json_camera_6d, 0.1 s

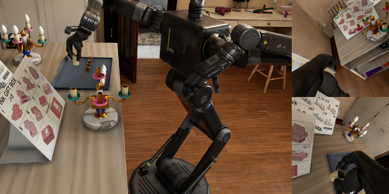R -338 -190 1331, -5 86 50, -76 -36 54, 21, tips 14 28 124, 24 63 125, 6 65 125, -10 42 56, -22 41 51. L 188 -20 946, -6 85 52, 97 -7 22, 96, tips 15 12 123, 21 -106 124, 4 -106 125, -13 -107 122, -28 -104 102. Base. Camera 1652, 5 -85 -52
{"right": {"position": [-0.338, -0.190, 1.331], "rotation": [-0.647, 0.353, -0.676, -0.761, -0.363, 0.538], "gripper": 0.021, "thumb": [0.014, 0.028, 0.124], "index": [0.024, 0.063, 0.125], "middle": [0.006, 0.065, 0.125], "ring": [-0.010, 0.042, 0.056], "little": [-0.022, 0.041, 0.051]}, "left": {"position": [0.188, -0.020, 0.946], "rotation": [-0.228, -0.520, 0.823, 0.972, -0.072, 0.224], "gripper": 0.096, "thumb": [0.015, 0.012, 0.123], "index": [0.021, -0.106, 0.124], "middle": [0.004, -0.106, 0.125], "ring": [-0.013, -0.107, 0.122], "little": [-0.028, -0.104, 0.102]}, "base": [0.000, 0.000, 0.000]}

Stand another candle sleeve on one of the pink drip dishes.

{"right": {"position": [-0.293, -0.192, 1.295], "rotation": [-0.647, 0.350, -0.678, -0.761, -0.356, 0.542], "gripper": 0.006, "thumb": [0.015, 0.036, 0.122], "index": [0.023, 0.060, 0.124], "middle": [0.006, 0.060, 0.123], "ring": [-0.010, 0.043, 0.056], "little": [-0.022, 0.041, 0.051]}, "left": {"position": [0.189, -0.020, 0.946], "rotation": [-0.228, -0.521, 0.822, 0.972, -0.072, 0.224], "gripper": 0.096, "thumb": [0.015, 0.012, 0.123], "index": [0.021, -0.106, 0.124], "middle": [0.004, -0.106, 0.125], "ring": [-0.013, -0.107, 0.122], "little": [-0.028, -0.104, 0.102]}, "base": [0.000, 0.000, 0.000]}
